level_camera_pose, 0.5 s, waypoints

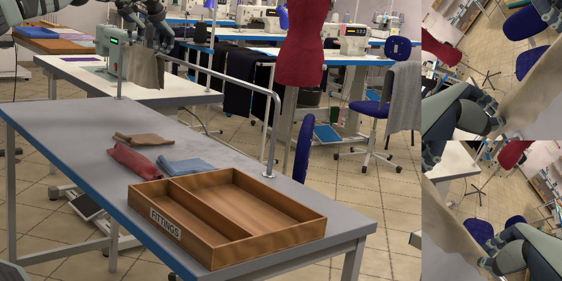R -156 292 1947, -16 98 -10, 78 19 59, 10, tips 12 26 105, 19 48 107, 3 49 106, -11 46 103. L -267 293 2096, -12 99 -9, -81 -15 -57, 11, tips 13 -27 105, 18 -51 105, 3 -51 106, -10 -49 103. Base. Camera 1354, 3 30 95, 100 -9 0
R461573737484598490578519559010t500500500i500500500m500500500r500500500 L433573774488599491419485443011t500500500i500500500m500500500r500500500 B500500500

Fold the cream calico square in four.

R461573737484598489578520559000t501510498i499491497m500495498r500498499 L433573774488599491419485443000t501491497i500504499m500504499r500502499
